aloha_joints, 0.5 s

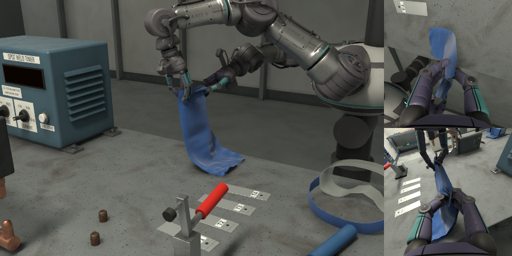R joints 92 -20 92 70 -123 -28 131, 309 296 1031, 26 90 -35, 95 -31 -7, 0, tips 0 -4 98, 8 3 99, -8 3 98. L joints 131 10 -55 61 29 -96 133, 312 389 1035, -21 -16 -96, 97 8 -22, 0, tips 0 4 97, 8 -3 98, -8 -3 98. Torso joints 289. Camera -191 1132 1272, 51 -79 -33, -84 -54 -2
[2.295, 0.180, -0.958, 1.072, 0.515, -1.678, 2.313, 0.00, 0.000, 0.004, 0.097, 0.008, -0.003, 0.098, -0.008, -0.003, 0.098, 1.614, -0.344, 1.614, 1.222, -2.143, -0.481, 2.291, 0.00, 0.000, -0.004, 0.098, 0.008, 0.003, 0.099, -0.008, 0.003, 0.098, 0.289]

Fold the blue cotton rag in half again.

[2.155, 0.223, -0.909, 0.900, 0.552, -1.687, 2.403, 0.00, 0.000, -0.014, 0.087, 0.008, 0.011, 0.090, -0.008, 0.011, 0.090, 1.526, -0.355, 1.584, 1.133, -2.247, -0.438, 2.331, 0.00, 0.000, 0.015, 0.086, 0.008, -0.013, 0.090, -0.008, -0.010, 0.091, 0.289]
